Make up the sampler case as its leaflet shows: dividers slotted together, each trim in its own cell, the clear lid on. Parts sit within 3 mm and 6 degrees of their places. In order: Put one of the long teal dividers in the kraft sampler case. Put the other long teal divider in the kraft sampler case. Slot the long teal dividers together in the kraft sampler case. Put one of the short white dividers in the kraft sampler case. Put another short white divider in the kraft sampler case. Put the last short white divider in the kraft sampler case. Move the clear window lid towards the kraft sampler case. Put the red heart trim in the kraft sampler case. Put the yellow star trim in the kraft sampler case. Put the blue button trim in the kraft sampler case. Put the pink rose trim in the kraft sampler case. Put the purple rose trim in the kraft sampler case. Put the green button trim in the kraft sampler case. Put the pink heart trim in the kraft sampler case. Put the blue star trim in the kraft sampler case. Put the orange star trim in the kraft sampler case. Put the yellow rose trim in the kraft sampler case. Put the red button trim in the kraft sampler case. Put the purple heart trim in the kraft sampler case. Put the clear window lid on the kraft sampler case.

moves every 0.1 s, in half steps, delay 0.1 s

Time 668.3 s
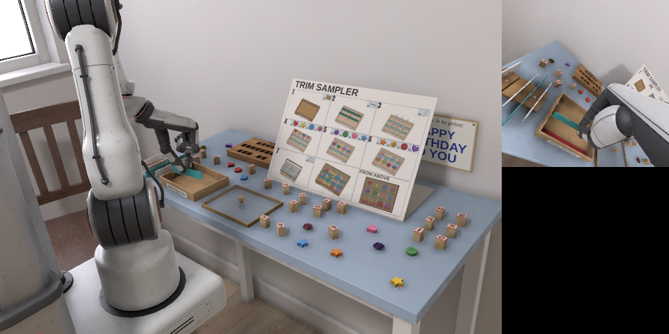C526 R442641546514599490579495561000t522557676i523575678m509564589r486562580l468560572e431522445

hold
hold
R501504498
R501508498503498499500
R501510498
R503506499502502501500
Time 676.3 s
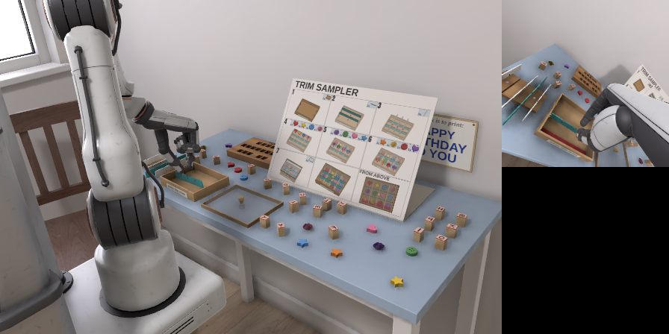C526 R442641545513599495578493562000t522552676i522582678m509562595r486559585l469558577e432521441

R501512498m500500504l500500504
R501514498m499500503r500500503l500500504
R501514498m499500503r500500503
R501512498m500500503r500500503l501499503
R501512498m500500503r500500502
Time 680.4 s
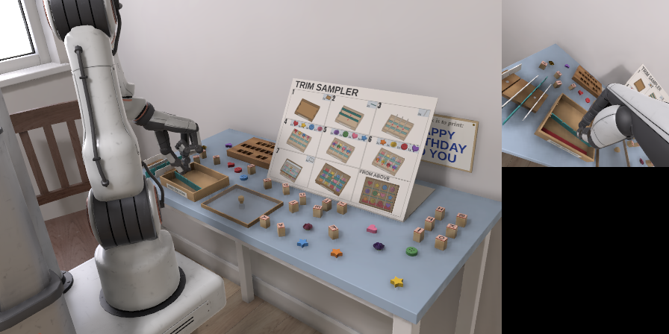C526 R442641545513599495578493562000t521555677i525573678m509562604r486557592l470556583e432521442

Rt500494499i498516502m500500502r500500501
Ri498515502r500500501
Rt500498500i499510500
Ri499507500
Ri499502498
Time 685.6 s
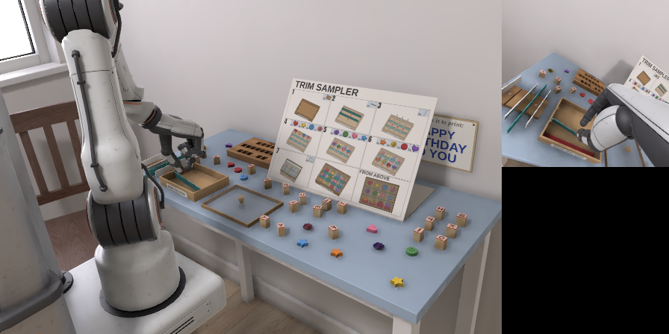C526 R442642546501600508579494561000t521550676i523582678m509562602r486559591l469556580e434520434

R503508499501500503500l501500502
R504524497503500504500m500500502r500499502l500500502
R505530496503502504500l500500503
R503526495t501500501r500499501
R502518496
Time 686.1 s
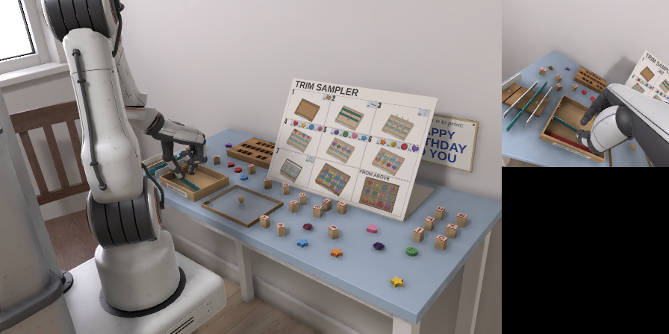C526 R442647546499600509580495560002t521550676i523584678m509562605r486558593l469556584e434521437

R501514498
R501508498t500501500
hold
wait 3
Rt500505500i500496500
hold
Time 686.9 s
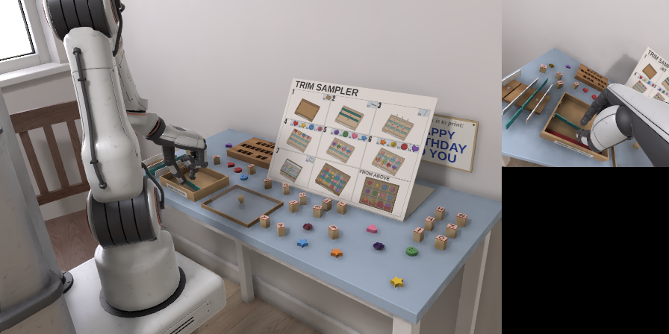C526 R442649546499600510580495560001t522551677i523584678m509562605r486557594l469556584e433521438

Rt500505500i501496500
Rt500505500i501495500
Rt500504500
Rt500501500i500498500
Rt500504498i500496498m500500499r500500499
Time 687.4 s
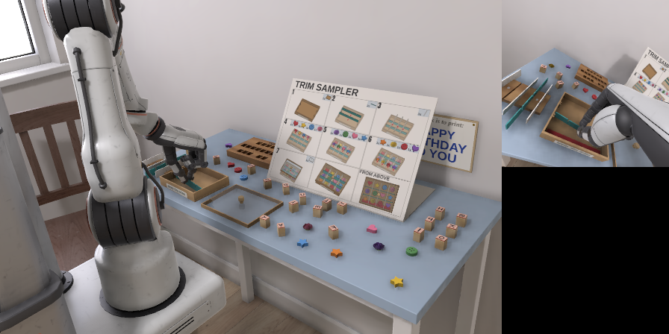C526 R442649546499600510580495560000t522558677i523577679m509562605r486557594l469556584e433521438

Rt500508497i501492497m500500496r500500496l501500497
Rt501510496i502490496m500499495l501501496
Rm500500495r500500496
Ri501491497m500500495r500500496l501501497
Rt500505499i500495499m500500496r500501496l501501497
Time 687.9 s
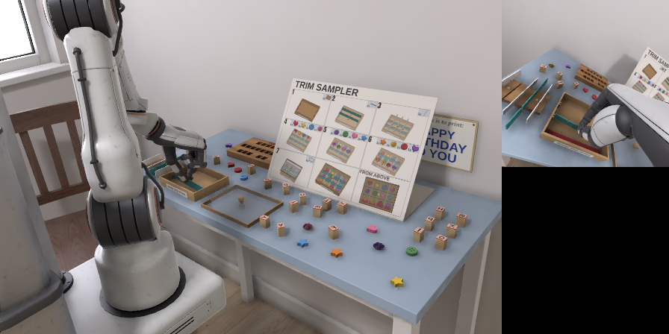C526 R442649546499600510580495560000t522559676i524575678m509561599r486557589l470557580e433521438

Rm500500496r500501496l500501497
Rm500501497r500501497l500500497
hold
R501496498
R501490498
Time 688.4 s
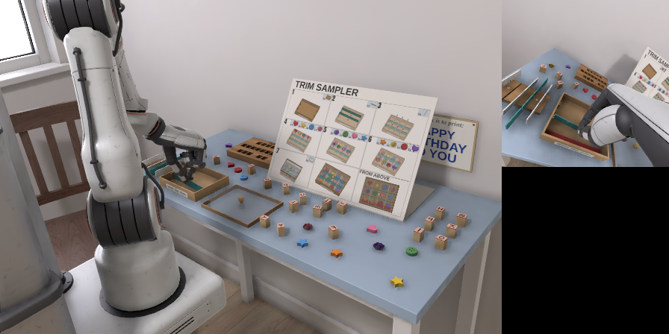C526 R442649546499600510580495560000t522559676i523576678m509562594r486558584l470557576e433521438

R501484498i501494498m500500501l500500501
R501478498
R502474501t501506498i501494498r500501500
R502474501t501507498i501492498m500500498r499501499l501501499
R501478498t501508497i501491497m500501497r499502498l501501498
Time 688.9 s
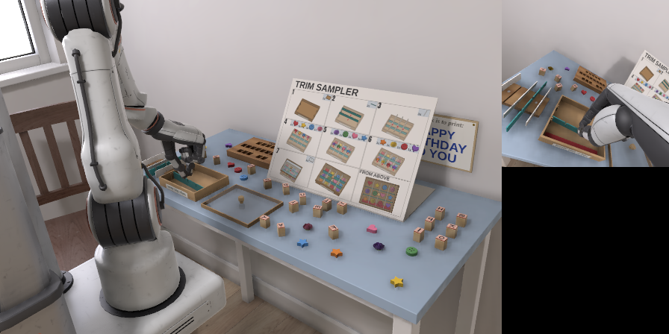C526 R442644546499600510580495560000t521560676i523575678m509562595r486559584l469557576e434520434

R501484498t501509497i502490496m500501496r500501497l500501497
Rt502510497i502490496m500501497r500501497
R501498498t501507498i501493498m500501496r500501496l500501497
Rt501503499i501497499m500500499r500501499l501500500
R501498498t501502499m500499503r500499502l501499502
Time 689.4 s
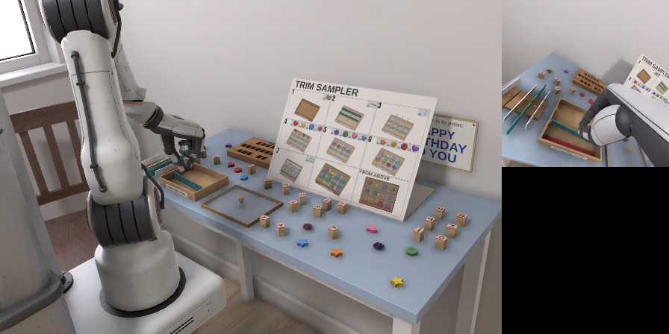C526 R442641546499600510580495560000t521559676i523576679m509564589r486561579l469559572e434520433

Ri501497499m500500503
Rt501500499i500500499m500500503r500498503l500499502
Rt500495500i499504500m500496506r500496505l501496504
Rt500491500i499507500m500499506r500498509l501498508
Ri499506501m500500505r500500506l501499505
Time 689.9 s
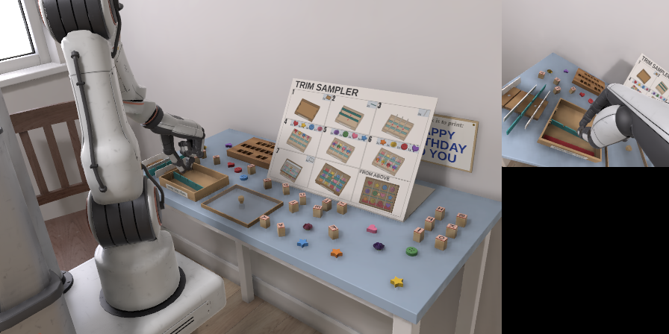C526 R442641546499600510580495560000t521556676i524578678m509561596r486556586l469555577e434520432

Rm500500503r500501505l501500503
R501502498500498500500t500499500m500500503r500500503l500500503
R499516497497494496500m500500503r500500503
R500528496495490493500m499500503
R499526497497492494500m499500503
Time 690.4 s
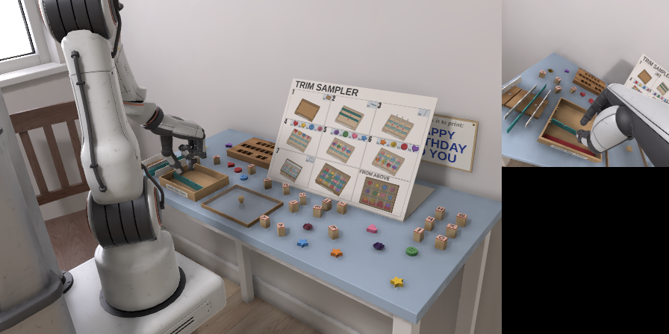C526 R442644545500600508578495563002t521550676i523583679m509562602r486557593l469555584e434520435

R501520498m500500503
R501514498t500501501
R501512498
Rt500501500
hold
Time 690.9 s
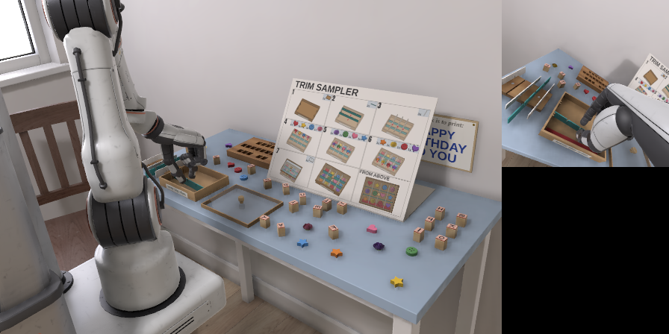C526 R442649545502600507576494565001t521551677i523583679m509562605r486557594l469555584e433521438

R501498498
hold
Rt500502500i500495499
Rt500504500i500493499
hold
Rt500504500i501495500
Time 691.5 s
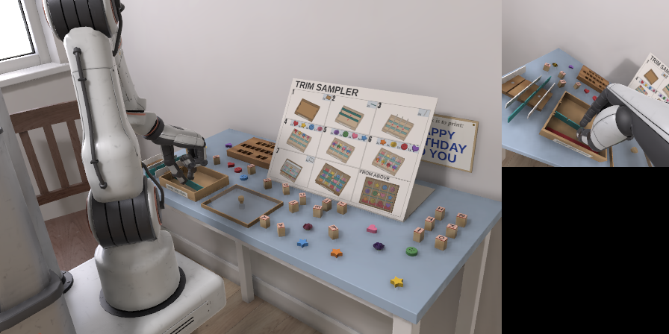C526 R442649545502600507576494565000t521554676i523577678m509562605r486557594l469555584e433521438

Rt500504500
Rt500504500
Rt500500499
Rt500503498i500495498m500500499r500500499l501500499
Rt500504498i501493497m500500496r500500496l501501497
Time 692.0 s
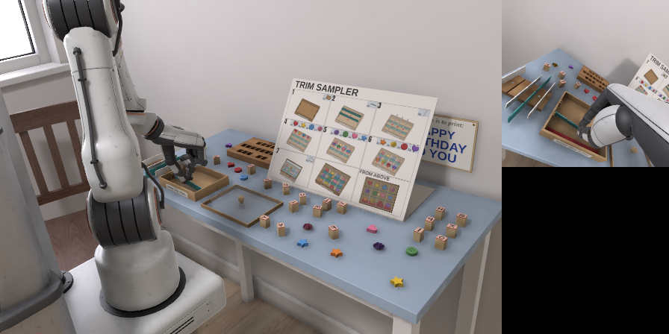C526 R442649545502600507576494565000t522558675i524573678m509562605r486557593l470555584e433521438

Ri501494498m500499495l501501496
Rt500504499i500498499m500500495r500500496l501501496
Ri500498500m500500496r500500496l500501497
Rt500502500m500501496r500501497l500501497
Rr499501497
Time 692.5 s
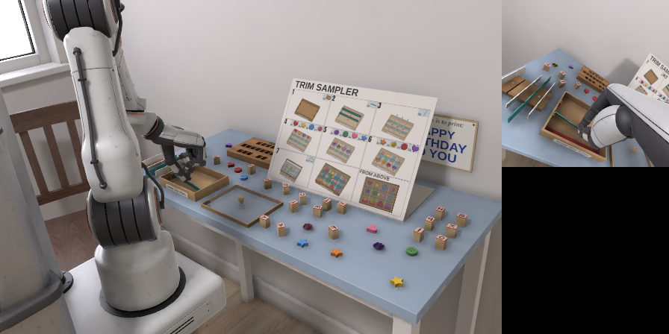C526 R442649545502600507576494565000t521559675i524570677m509562597r486558587l470557578e433521438

Rm500501498r499501498
Rt501503499
R501496498r500501499
R501490498
R501484498i501497499
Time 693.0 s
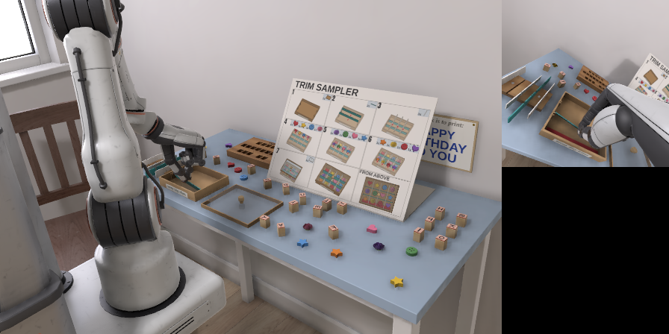C526 R442648545502600507576494564000t521558676i524572678m509563596r486559585l470557577e433521437

R501478498t501506499i501494498m500500499r500501499l500500499
R501476498t501507498i501493497m500500498r500501498l500501498
R500476500t501509497i501491497m500500496r500501497l500501497
R500480500t502509497m500501496r500501497
R503484499m500501497r499501497l500501498
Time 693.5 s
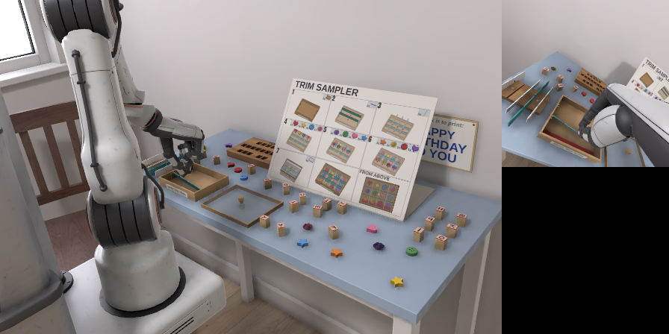C526 R442642545502600507576494565000t520558676i523574678m509563592r486560582l469558574e434520433

Rm500501498r499501498
R501496498t502502500i501496499m500500498r500501498l500501498
Rt502502499i501497499m500499501r500500501l501499501
Rm500499504r500499503l501498503
R501502498t501503499m500499505r500499502l501499502
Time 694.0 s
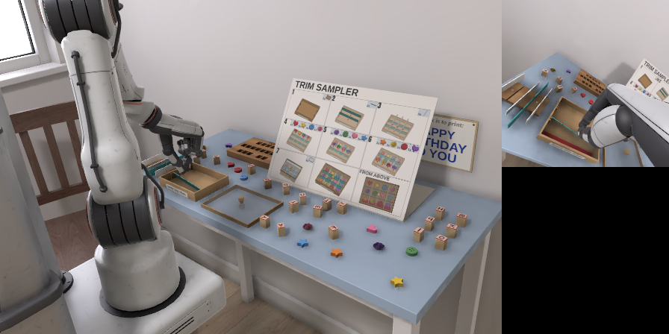C526 R442641545502600507576494564000t521556676i524574678m509563591r486560582l469558574e434520433

R500508500502508496500t501500500i500501500m500499505r500499503l501499502
R498516499502516492500t501495500i499507500m500499508r500500505l500499502
R496520500501518489500t501492500i499511500m500500509r500499505l501498508
R497520501502516492500i498510500m500500508
R500518500i499505500m500500503r500500503l501499506
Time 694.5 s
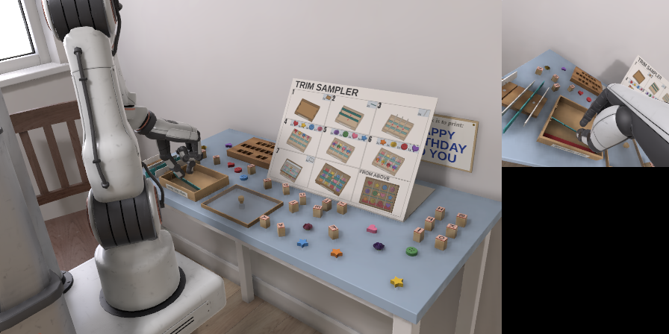C526 R442646546509599508583488555002t521549676i523583678m509562604r486558588l470556582e432521441

R502516496m500500502r500500503
R502516496500500500500r500500503
R501516498r500500503
R501514498r500499502
R501510498r500499502
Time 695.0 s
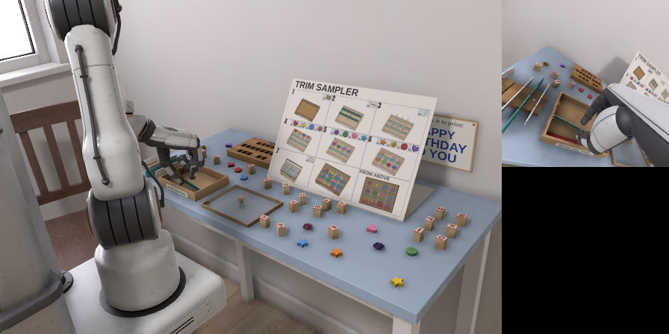C526 R442650545510599508583488554004t522548676i522584678m509562606r486558593l470555584e431522445

R501506498
hold
R501500498
Rt500501500
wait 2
Rt500503500i500496500
Rt500503500
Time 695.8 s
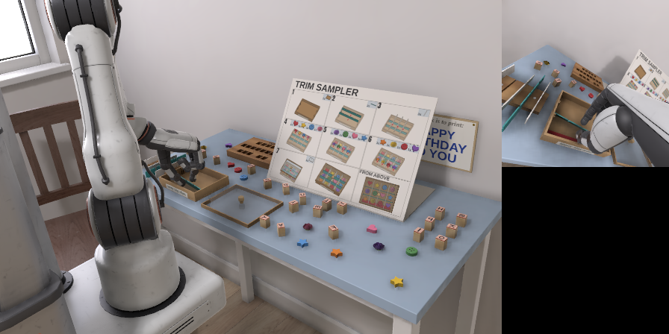C526 R442651545510599508583488554002t522550676i522584678m509562606r486557594l470555584e431522445

Rt500503500i501496500
Rt500503500i501496500
Rt499503500i500496500
Rt499503500i500495500
Rt499503500i500496500
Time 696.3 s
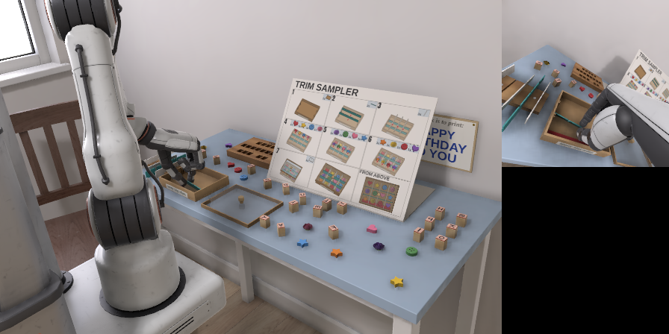C526 R442651545510599508583488554000t521554676i523577679m509562606r486557594l470555584e431522445

Rt500499500i500498499
Rt501503499i501496498m500500499r500500499l500500499
R501498498t501507498i501492497m500500496r500500496l500501497
R501494498t501510497i501491497m500499495l501501496
R501490498m500500495r500500496l501501496
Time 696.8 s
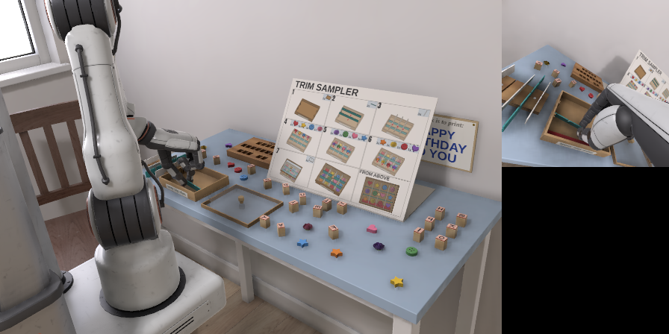C526 R442651545510599508583488554000t521556676i523575678m509561601r486557590l470556581e431522445

R500486500m500500495r500500496l501501496
R502480501i502491497m500500496r500500496
R503474499497498501500m500500496r500501496l500501497
R503472499496496500500m500500496r500501496l500501497
R502472501493490501500m500500496r500501496l500501497
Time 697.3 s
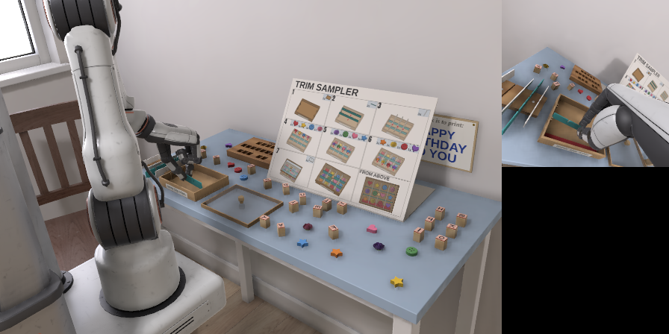C526 R442645546509599506583489555000t522556676i524575678m509562595r486558584l470558576e432521441

R501476503487486502500m500500496r499501496l500501497
R503484504486484502500
R503492504488486501500m500501497r499502498l500501498
R502496501495492502500
hold
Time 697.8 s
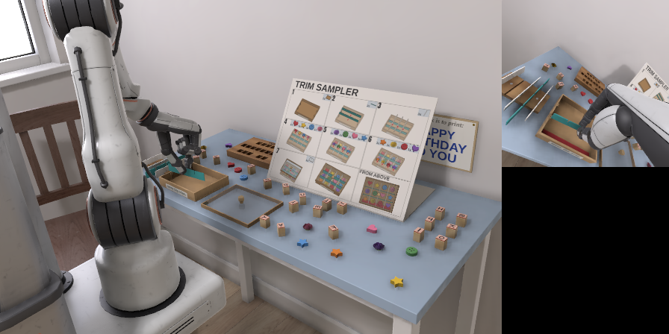C526 R442642546508600497575496566000t521556676i524575678m509563590r485560580l469560573e433521439

hold
hold
R501498498500500500500
R501500498500502500500
R500502496501506498500
R500504496500508496500
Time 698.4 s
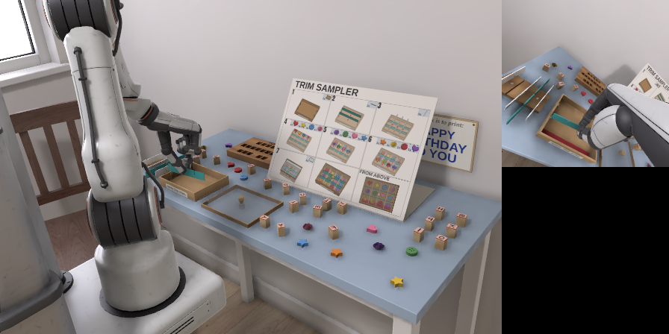C526 R442642546508600497577495564000t521556676i524575678m509563589r485560580l469560572e433521440

R499506497
R501506498
R503506499500502500500
R504504500500504500500
R504504502500504500500
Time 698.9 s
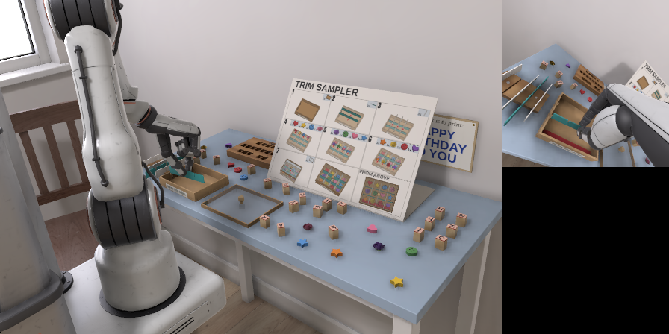C526 R442644546510599497579494561000t521556676i524575678m509563589r485560580l469560572e432521442

R503504499500504500500
R503506499500506500500
hold
Rt502508497i501492497m500501499r500501499
hold
